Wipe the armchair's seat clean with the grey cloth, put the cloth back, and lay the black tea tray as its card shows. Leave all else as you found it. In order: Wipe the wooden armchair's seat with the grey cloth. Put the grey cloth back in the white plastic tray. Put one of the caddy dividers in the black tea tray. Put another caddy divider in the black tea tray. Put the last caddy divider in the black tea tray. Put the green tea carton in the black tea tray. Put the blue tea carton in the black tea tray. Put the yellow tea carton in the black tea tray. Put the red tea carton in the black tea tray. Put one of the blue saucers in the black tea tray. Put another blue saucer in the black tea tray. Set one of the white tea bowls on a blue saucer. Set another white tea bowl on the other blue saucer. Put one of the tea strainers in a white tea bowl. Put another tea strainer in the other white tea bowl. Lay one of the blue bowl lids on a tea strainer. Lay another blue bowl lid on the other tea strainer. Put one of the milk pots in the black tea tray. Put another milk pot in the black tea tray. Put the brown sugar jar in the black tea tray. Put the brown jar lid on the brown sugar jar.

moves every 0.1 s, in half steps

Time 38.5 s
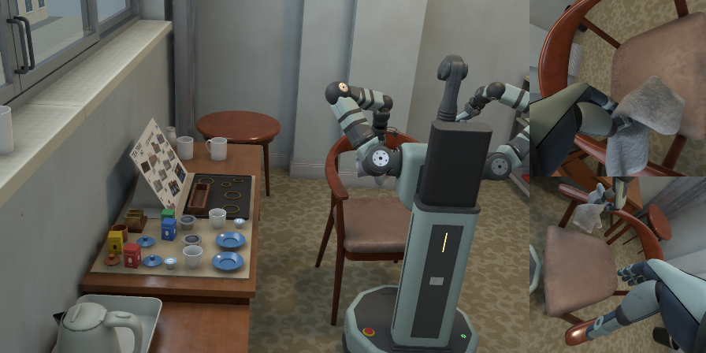C525 R706692765513599489426517565081t513490603i518589604m503590605r489590602e773650719 L629720778473593474453464419000t516466604i519455606m503459606r490463602e575644740

L497388481e500466451
L496392479e502470454
L496398479
L497416483
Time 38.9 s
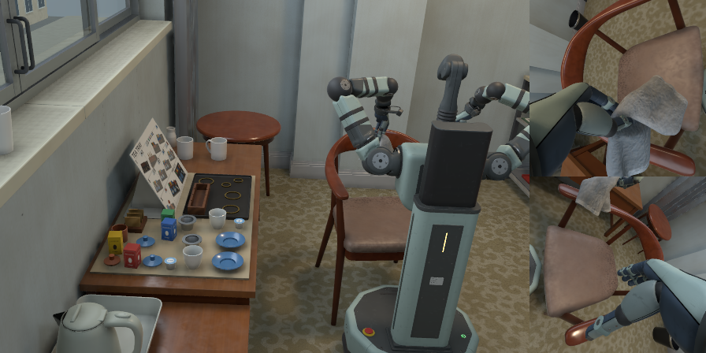C525 R706692765513599489426517565081t513490603i518589604m503590605r489590602e774650719 L629700774473593474453464419000t516466604i519455606m503459606r490463602e576637729

L499440487
L500470493
hold
hold
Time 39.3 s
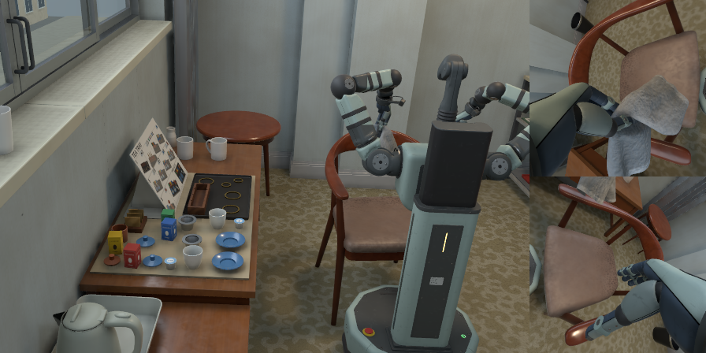C525 R706692765513599489426517565081t513490603i518589604m503590605r489590602e774650719 L629690772473593474454464419000t516466604i519455606m503459606r490463602e577634726

hold
hold
hold
hold
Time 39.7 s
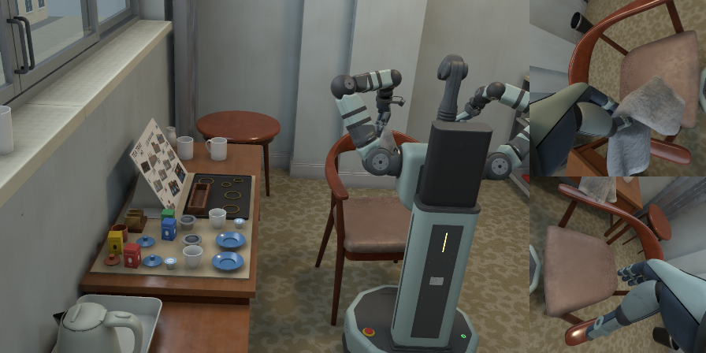C525 R706692765513599489426517565081t513490603i518589604m503590605r489590602e774650719 L629690772473593474454464419000t516466604i519455606m503459606r490463602e578634726

L499500498
hold
hold
B500500501
